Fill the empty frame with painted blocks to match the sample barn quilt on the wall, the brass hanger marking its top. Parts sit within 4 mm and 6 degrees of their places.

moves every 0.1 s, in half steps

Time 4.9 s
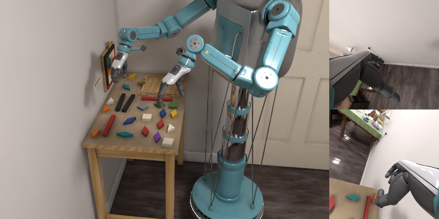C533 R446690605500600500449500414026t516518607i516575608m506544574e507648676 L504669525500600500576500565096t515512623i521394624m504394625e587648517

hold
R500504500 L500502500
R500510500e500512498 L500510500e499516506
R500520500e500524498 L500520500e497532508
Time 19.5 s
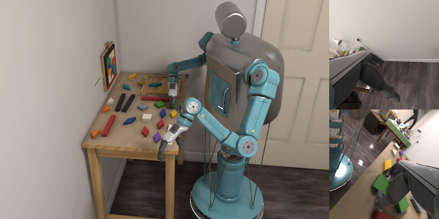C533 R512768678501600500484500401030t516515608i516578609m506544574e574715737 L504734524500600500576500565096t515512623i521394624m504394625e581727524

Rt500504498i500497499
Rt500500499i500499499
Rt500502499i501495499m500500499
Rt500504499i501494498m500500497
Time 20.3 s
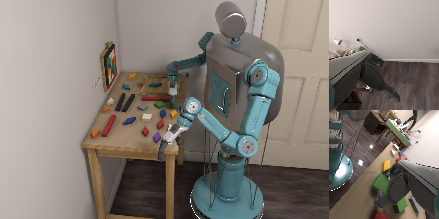C533 R512765678501600500484500401027t516518607i516576608m506544569e574715738 L504734524500600500576500565096t515512623i521394624m504394625e581727524

R485454522498518498500t500508498i501491497m500500497
R471456543498536498500
R458466565500554498500t500509498i501489497m500500497
R443480588500572498500t501510497
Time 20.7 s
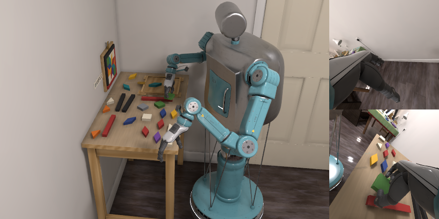C533 R505757689502600499454500411027t516518607i516576608m506544566e578713738 L504734524500600500576500565096t515512623i521394624m504394625e581727524

R431492607500586498500e527522475
R426500614500594500500t500511497i502488496m500501498
R426504614502596500500
R426508612502592500500
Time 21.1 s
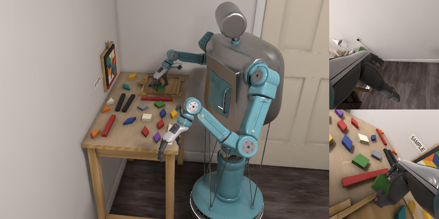C533 R489757713502600497408501461028t517518607i516576608m506545564e581718733 L504734524500600500576500565096t515512623i521394624m504394625e581727524

R429512606502588502500
R443512588502572502500
R458510564502552500500
R475510537504532500500
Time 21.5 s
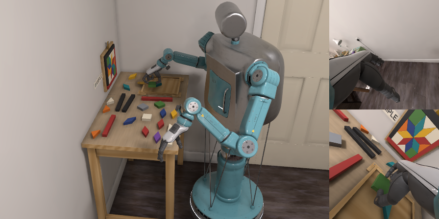C533 R478759730501600496400501508028t517518607i516576608m506545564e573724730 L504734524500600500576500565096t515512623i521394624m504394625e581727524

R486510518504518500500
hold
R498502502
hold
hold
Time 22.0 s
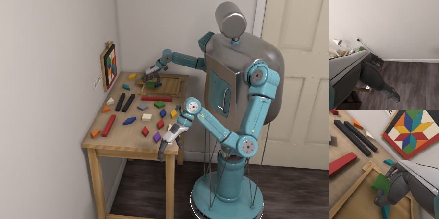C533 R477760732500600498401501513028t517518607i516576608m506545564e572725728 L504734524500600500576500565096t515512623i521394624m504394625e581727524

R500502496500500502500
R501508494
R500516496
R500522500502500500500
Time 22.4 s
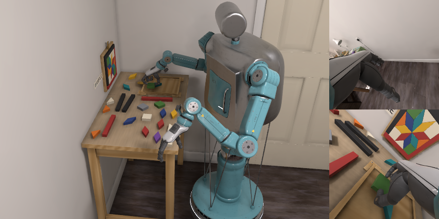C533 R477763731500600498401500513028t517518607i516576608m506545564e573726727 L504734524500600500576500565096t515512623i521394624m504394625e581727524

R500522500
R500516500t500508498i502491497m500500499
R500510500t500503499i501497499
R500506500t500499500i500501500m500500501
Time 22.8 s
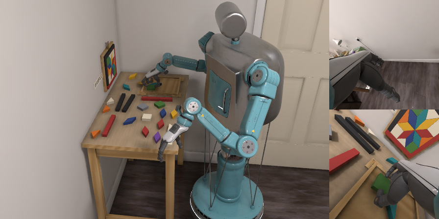C533 R477766731500600498401500513028t517518607i517576608m506545563e573727726 L504734524500600500576500565096t515512623i521394624m504394625e581727524

Ri499502500m500500501
Rt499498501i499503500
Rm500499503
Rt500499500i500501500m500499505
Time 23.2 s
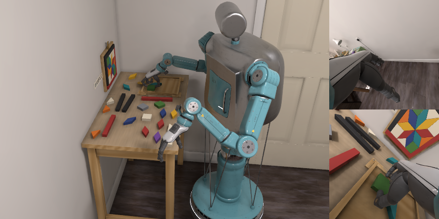C533 R477766731499600498401500513031t516516608i516579608m506544565e573727726 L504734524500600500576500565096t515512623i521394624m504394625e581727524

Rm500500506
R500492500m500500506
R500482502t500501499i500497499m500500506
R495470509t499501500i500498499
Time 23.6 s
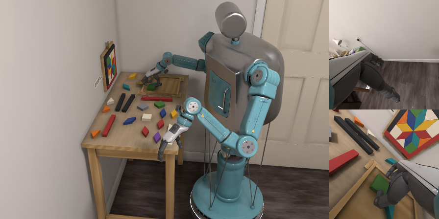C533 R477763731500600498401500513029t516516607i516578608m506544573e573727727 L504734524500600500576500565096t515512623i521394624m504394625e581727524

R486464518t499504500i500495499m500499500
R471464537500502500500t500501500i500499500m500500501
R457472555502502498500t501505498i501496499m500500499
R442484578502504498500t501500499i500500501m500500501
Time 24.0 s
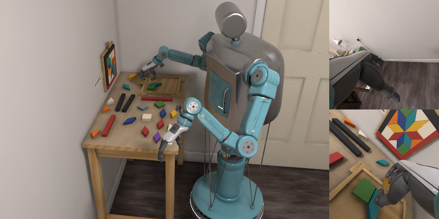C533 R470757741500600499401500514024t516520606i517574607m506544574e566723732 L504734524500600500576500565096t515512623i521394624m504394625e581727524

R433496593
R430502598500504500500
R430508600502506500500i500501500
R428516598502506502500
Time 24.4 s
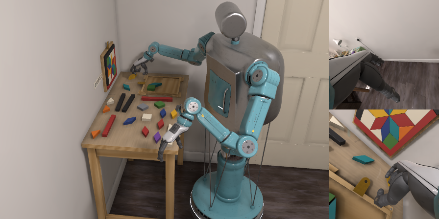C533 R455758762501600499402501518026t517519606i516575608m506543574e549716738 L504734524500600500576500565096t515512623i521394624m504394625e581727524

R431522592502504502500
R445524576502504500500
R461522556502504500500
R478520534
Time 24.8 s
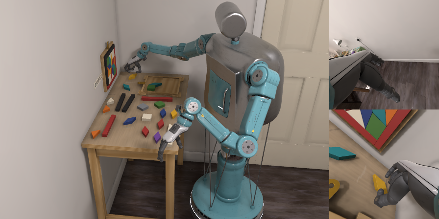C533 R444762777501600498402501520026t517519606i516576608m506543574e529707737 L504734524500600500576500565096t515512623i521394624m504394625e581727524

R488518519
R493512507
R498506502
hold
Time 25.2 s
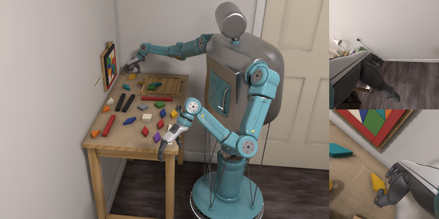C533 R443764778500600499402501520026t517519606i516576608m506543574e525705736 L504734524500600500576500565096t515512623i521394624m504394625e581727524

hold
R500508500502502500500
R500516500t500501500i500498500
R500518500502500500500t500502500i500497499m500500499
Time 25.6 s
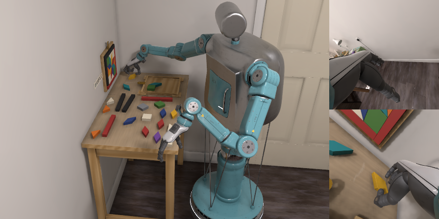C533 R443766778500600500402500521025t517519606i516575608m506543574e525706735 L504734524500600500576500565096t515512623i521394624m504394625e581727524

R500516500i500498500m500501500
R500512500t501507500i501493500m500501500
R500508498t501510500i501495500m500500501
Ri501495500
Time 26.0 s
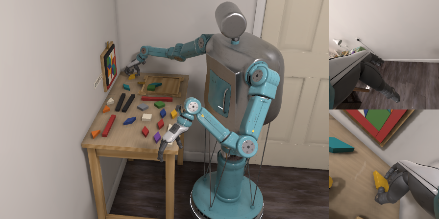C533 R443768778500600500402500521017t517525607i517570608m506544574e524707734 L504734524500600500576500565096t515512623i521394624m504394625e581727524

R500502500t500502500i500499500
Rt500499498i501495498m500500498
Rt500503497i501491496m500500497
Rt500507497i501489496m500500497
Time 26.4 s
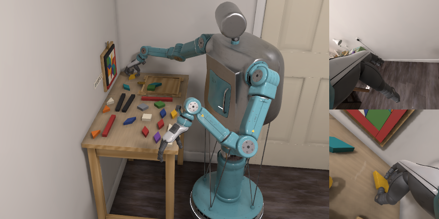C533 R443769778500600500402500521018t517523606i517569607m506544572e524707734 L504734524500600500576500565096t515512623i521394624m504394625e581727524

Rm500500497
R500494500t501510496i502489496m500500497
R500486500m500500497
R502470496500496500500m500500497
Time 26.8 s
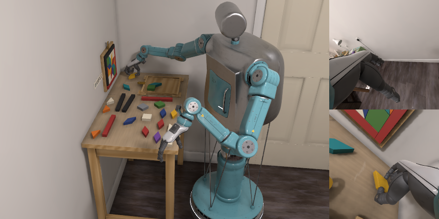C533 R443767778500600500402500520018t518524607i517569608m506544569e525707735 L504734524500600500576500565096t515512623i521394624m504394625e581727524

R508456487498488502500
R516452470498472502500m500500497
R528458451498452500500
R542472435496432498500t499510497m500500497
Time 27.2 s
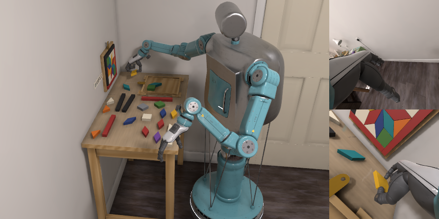C533 R448757770500600500400500494018t518524607i517569608m506544566e532707739 L504734524500600500576500565096t515512623i521394624m504394625e581727524

R556488422496412498500
R571498424496402500500
R582502433496398500500t500510496m500501498
R593506449498398498500
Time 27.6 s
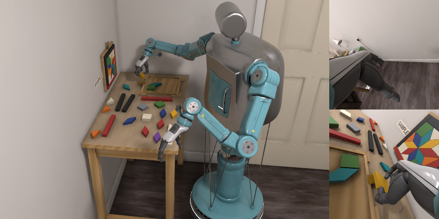C533 R464757755501600499429500430018t517524607i517569608m506545563e539708740 L504734524500600500576500565096t515512623i521394624m504394625e581727524

R601510466498400498500
R593512479498412498500
R576512487498432498500
R553512492498454498500
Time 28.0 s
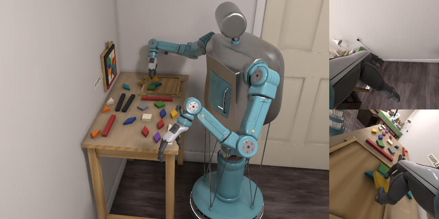C533 R482759751502600501479501402018t517524607i517569608m506545563e543707742 L504734524500600500576500565096t515512623i521394624m504394625e581727524

R530510498498474498500
R514508500498488498500
hold
hold
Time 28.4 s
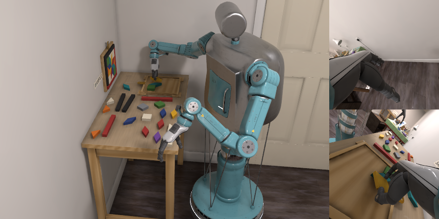C533 R485760751503600500487500401018t517524607i517569608m506545563e544707743 L504734524500600500576500565096t515512623i521394624m504394625e581727524

hold
R498504500502500500500
R498508500504500502500
R498512498
R500514500
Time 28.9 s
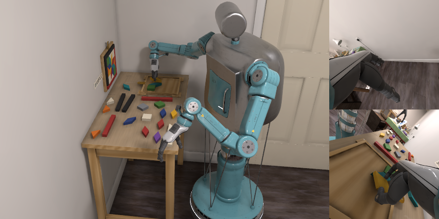C533 R484762751501600501487502401018t517524607i517569608m506545563e544708742 L504734524500600500576500565096t515512623i521394624m504394625e581727524

R500514498
R500512498
R498508498
R498506498t500508497i501492497
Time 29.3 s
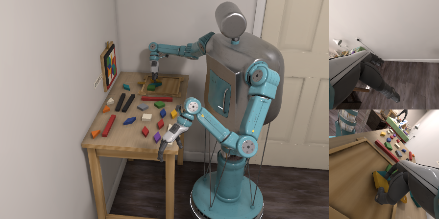C533 R484764750502600501487502401018t517524607i517569608m506545563e544709742 L504734524500600500576500565096t515512623i521394624m504394625e581727524

R500504498t500503499i500497499
R500504498t500499500i500501500
Rt500498500
Rt500497500i500502500
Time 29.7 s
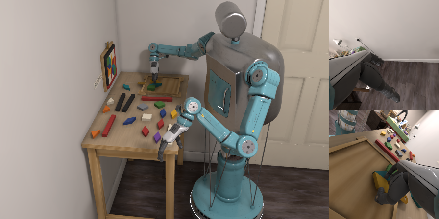C533 R484765750501600501487502401019t517523607i517569608m506545563e543709741 L504734524500600500576500565096t515512623i521394624m504394625e581727524

Rt500498500i500503500m500499503
Rm500499506
R500498500m500500507
R500492500m500500506
